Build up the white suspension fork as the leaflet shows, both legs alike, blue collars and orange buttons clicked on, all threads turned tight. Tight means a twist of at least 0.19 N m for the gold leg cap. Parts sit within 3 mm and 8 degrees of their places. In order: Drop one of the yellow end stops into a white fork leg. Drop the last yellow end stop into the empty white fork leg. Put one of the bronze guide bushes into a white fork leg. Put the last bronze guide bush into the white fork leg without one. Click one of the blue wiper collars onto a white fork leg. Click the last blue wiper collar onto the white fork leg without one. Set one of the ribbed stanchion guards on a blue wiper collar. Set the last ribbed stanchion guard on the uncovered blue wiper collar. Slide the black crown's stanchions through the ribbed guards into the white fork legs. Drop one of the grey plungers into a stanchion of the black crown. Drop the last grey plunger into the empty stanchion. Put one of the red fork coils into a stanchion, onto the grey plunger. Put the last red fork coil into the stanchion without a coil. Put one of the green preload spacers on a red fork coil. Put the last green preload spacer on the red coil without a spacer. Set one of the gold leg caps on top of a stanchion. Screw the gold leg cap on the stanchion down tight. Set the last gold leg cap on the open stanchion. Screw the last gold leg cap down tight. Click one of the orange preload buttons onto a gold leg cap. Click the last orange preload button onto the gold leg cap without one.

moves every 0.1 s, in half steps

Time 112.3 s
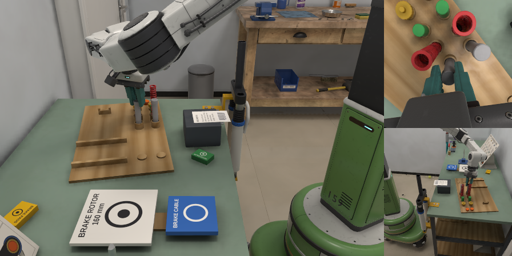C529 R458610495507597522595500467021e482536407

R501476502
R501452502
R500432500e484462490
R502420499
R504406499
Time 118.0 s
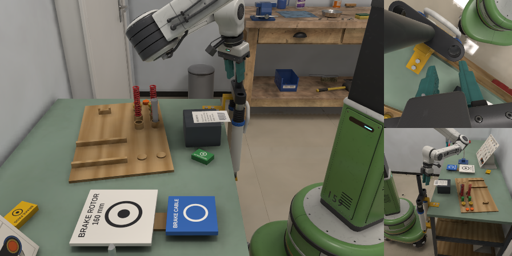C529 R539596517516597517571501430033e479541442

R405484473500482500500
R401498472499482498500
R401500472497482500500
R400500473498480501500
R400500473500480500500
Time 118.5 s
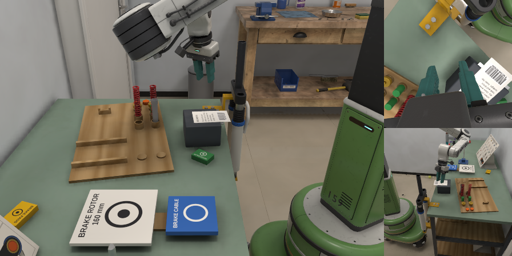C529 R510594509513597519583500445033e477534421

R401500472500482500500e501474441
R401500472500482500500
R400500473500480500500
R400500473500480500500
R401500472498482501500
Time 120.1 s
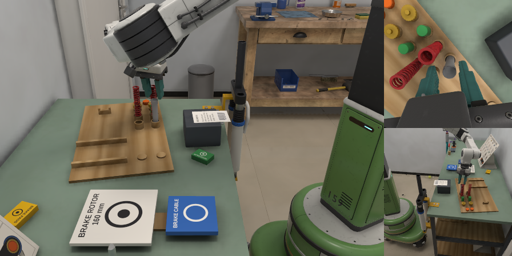C529 R471605498507597522594500467033e481532405

R501542502
R501526502
hold
hold
R500498500500498500479
hold
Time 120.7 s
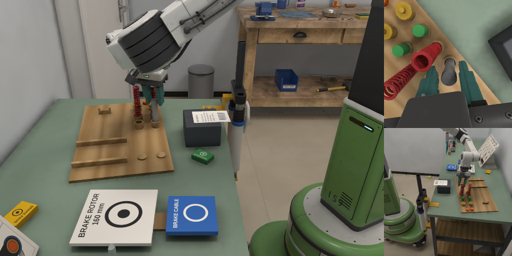C529 R471610498507597522594500467033e482535406

hold
hold
hold
hold
hold
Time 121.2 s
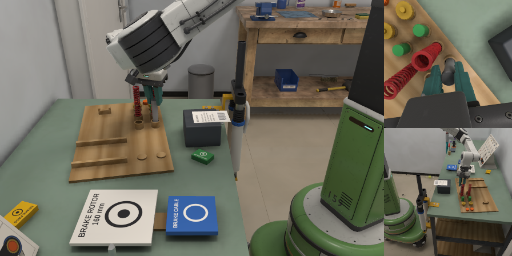C529 R471610498507597522595500467021e482535406

hold
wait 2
R500476500
R500450500e486472496
R500426500e481458493
R501412502
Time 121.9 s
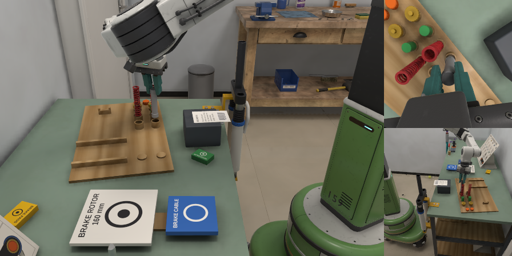C529 R471598498507597522595501467021e480530405

R504398505499504498500
R511394509499510498500
R522412523500522500500
R534438534500532500500e472464535
R541466541500538500500e474476546
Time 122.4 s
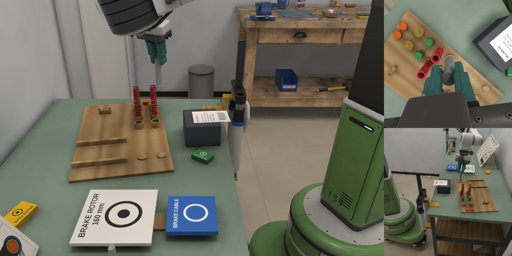C529 R477576504511597520587500451021e473519408

R541484541502538499500e479486550
R541494541502538499500
R541498541500538500500
R541500541500540500500
R540500540500540500500
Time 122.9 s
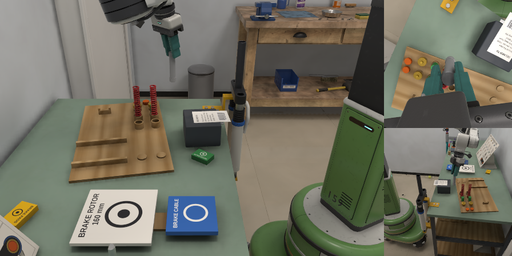C529 R487575514517597515567500425021e469517422

R540500540500538500500
R540498540500538500500
R540498540500538500500
R540500540500538500500e495492565
R540500540500538500500e498492565
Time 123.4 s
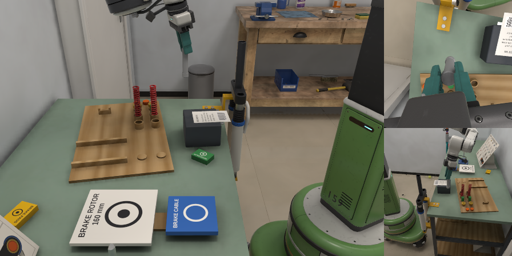C529 R498575525521597507533500406021e467516439

R538498541500538500500e501494565
R540498540502538499500e505496567
R540500540502538499500
R538500541501538502500
R540498540501538502500
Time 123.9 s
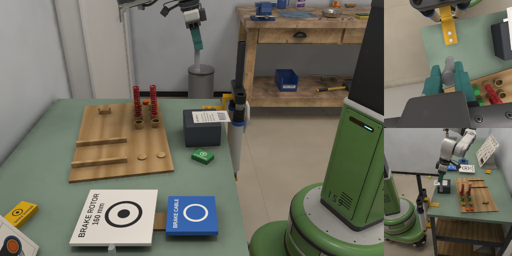C529 R508575536523597500497500400021e468515457

R538498538500538500500
R537500539500538500500
R538500541500538500500
R540498540500538500500e522490565
R543498537500538500500e524486564
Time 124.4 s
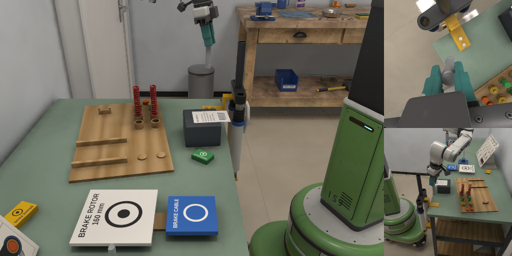C529 R519575547521597491463500407021e473513474

R549500535501538502500e528490563
R565500523500538500500e530496559
R581502511500534500500e533500556
R593512494500526500500e531510545
R592526481502518499500e529520533
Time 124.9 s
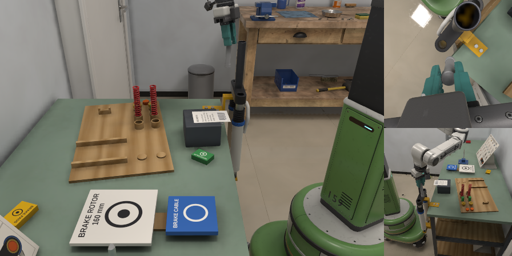C529 R539577550517597486437500422021e481513490

R564546482502510499500
R530556492
R509538498
R502514499500500500500
R500500500
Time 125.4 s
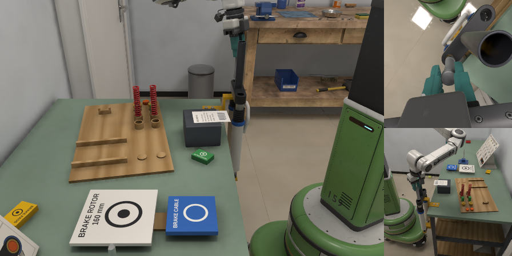C529 R545586548517597486434500424021e485519492

hold
R500500500
R500510500
R500520500
R501524502
R500520500
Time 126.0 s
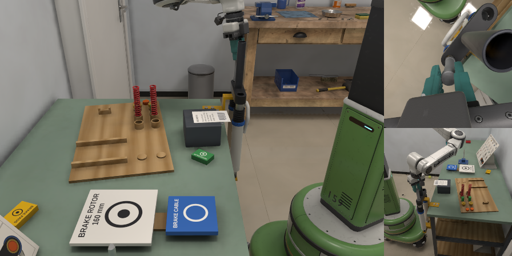C529 R545589548517597485435500424021e485521492

R500510500
hold
R500500500500500500500
hold
R500502500
R500522500
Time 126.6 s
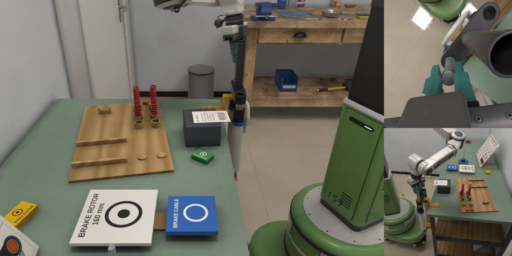C529 R545591548518597485434501424021e486522491

R500544500e510520499
R500558500e511522498
R500560500e513524499
R500558500e513528497
R500550500500500500510e513524499
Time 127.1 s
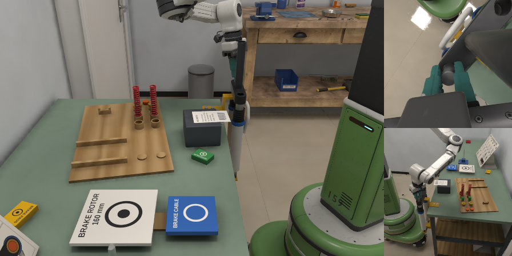C529 R545606548518597485434500424021e489528491

R500530500500500500509
hold
hold
hold
hold
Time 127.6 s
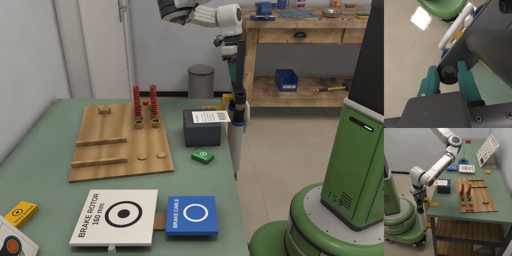C529 R545609548518597485434500424030e490530491

hold
hold
hold
R500468500
R500434500
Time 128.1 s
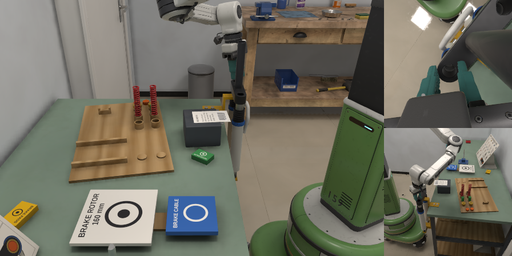C529 R545604548518597485435500424030e489529491

R493408498
R484404490500498500503e467450489
R455428476500494500500e456458464
R425462459499490498500e449476435
R409484450499486498500e449490417
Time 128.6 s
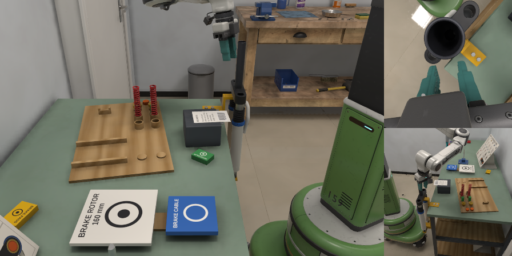C529 R536587543518597486438501422030e479519483

R406496447500486500503e454492410
R406500447498486501500e461494412
R403500446498486501500e467492413
R404500448500486500500e472492413
R404500448500486500500e478490416
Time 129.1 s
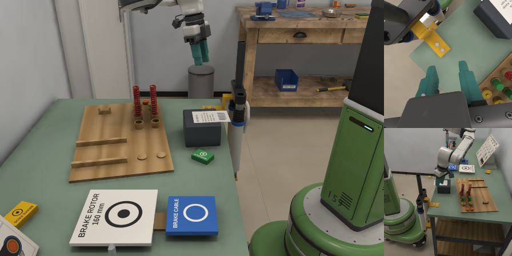C529 R510587529520597489449501414033e469517459

R404500448497486500500e483490419
R404500448498486501500e487488424
R404500448500488500500e491488428
R404500448500488500500e495492430
R404498448498486501500e497490436
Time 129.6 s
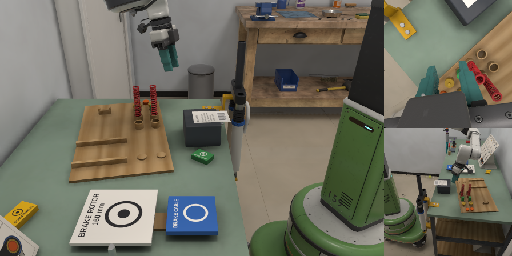C529 R485587515521597491460501408033e466514439

R411502450498486501500e499492448
R437522464500490500500e504506465
R465538480e505514485
R486530493498498501500e504512499
R496512498
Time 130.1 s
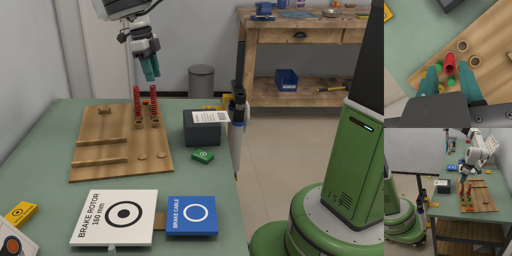C529 R470592507522597492467500406033e467516431

hold
hold
R500520500
R500540500
R501548502
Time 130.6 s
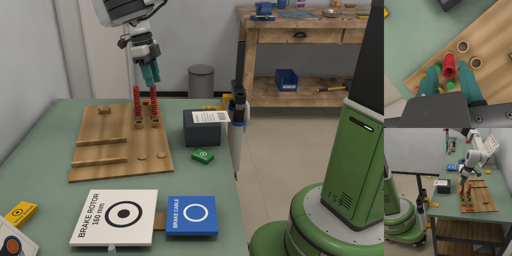C529 R470598507521597492467500406033e468518432

R500542500
R500528500
hold
hold
R502498499500500500478
hold
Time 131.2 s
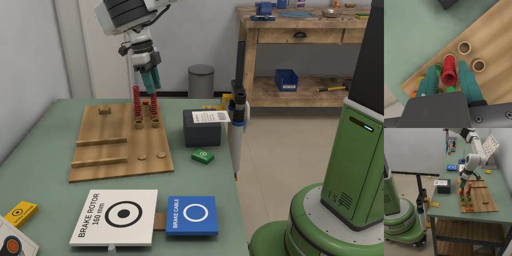C529 R470603507521597492467500406033e469522433

hold
hold
hold
hold
hold
hold
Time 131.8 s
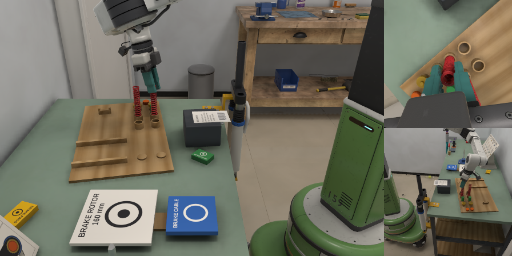C529 R470603507521597492467500406021e469522433

R500476500
R500450500e489468491
R498424501e485454489
R503412503e486452491
R515404511500502500500e487452501
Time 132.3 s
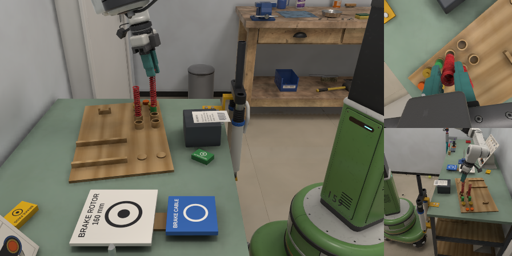C529 R471586507521597492467500406021e467514431

R529408525500506500500e488454516
R552430545500510500500e490466543
R572458562500514497500e495486565
R584482570499516498500e500498579
R586492571500516500500e505502585
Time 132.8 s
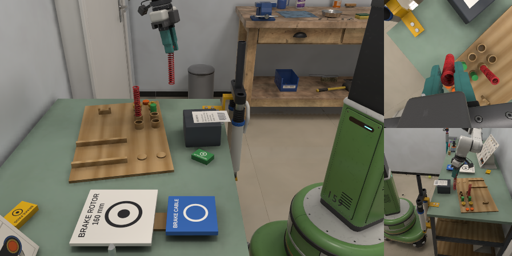C529 R487573521520597490457499410021e465507444

R587496573500516500500e511504589
R587498573502516499500e516504592
R586500571500516500500e522506592
R584500573500514500500e527504593
R587500570500514500500e534504595
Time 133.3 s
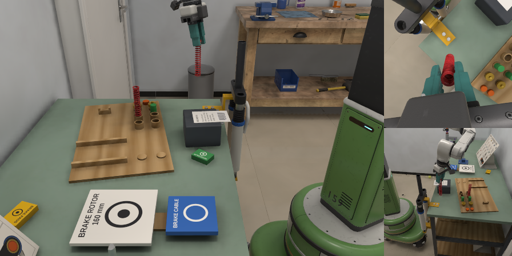C529 R510573541519597487444499417021e470508469

R590500565503516500500e539502591
R597500554503514500500e541504581
R602498538500512500500e542504572
R605498512500510500500e536506556
R603502490500506500500e527510537
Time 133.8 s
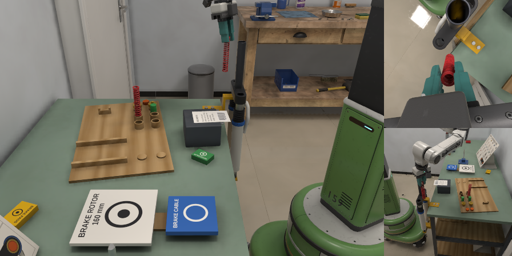C529 R534573551517597485435500424021e480509490

R575522483e522516526
R543538489500502500500
R517530496
R506510498
hold
hold
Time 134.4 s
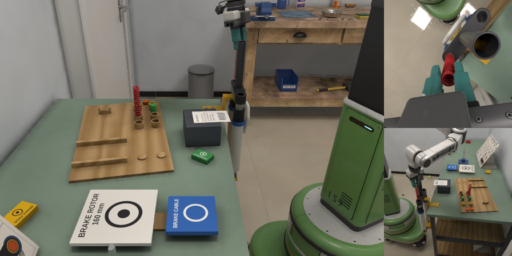C529 R545579548517597485434500425021e484513493

R500510500
R498520501499500498500
R498524501
R500520500
hold
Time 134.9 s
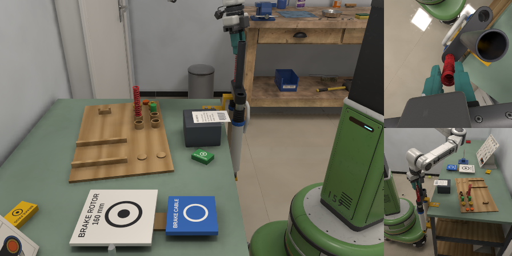C529 R545583548517597484434500425021e484516493

R500502500
hold
hold
R500522500
R500546500
R502560499
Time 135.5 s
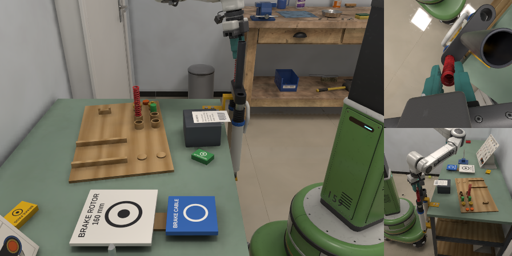C529 R545589548517597484434500425021e485519493

R500560500e510528496
R500562500e511526498
R500562500e513528499
R500558500e514530498
R500548500500500500510e511524498
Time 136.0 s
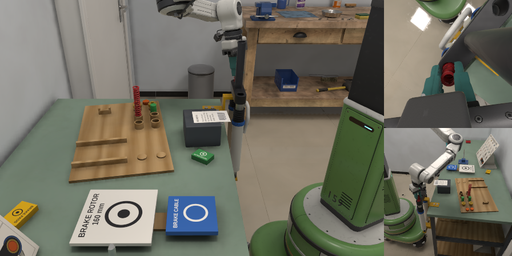C529 R545605548517597484434500425021e489527492

R500528500500500500508
R500510500
hold
hold
hold
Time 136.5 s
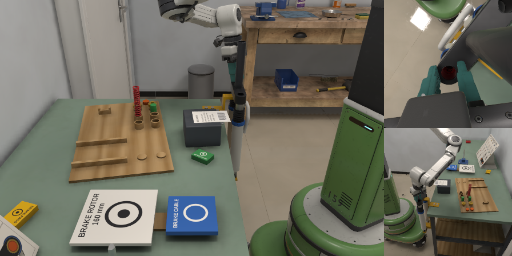C529 R545609548517597484434500425029e490528492

hold
hold
R500466500
R500432500
R495408497500498500500e473450497
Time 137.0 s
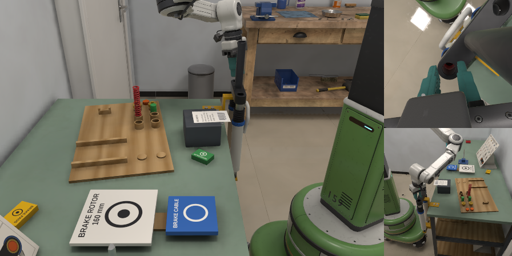C529 R545602548518597485434500425029e488525492

R482404489500494500503e467450486
R451426477500486500500e453460458
R422462462500478500500e447478430
R405486455500472500500e447490411
R403496452500470500500e453496406
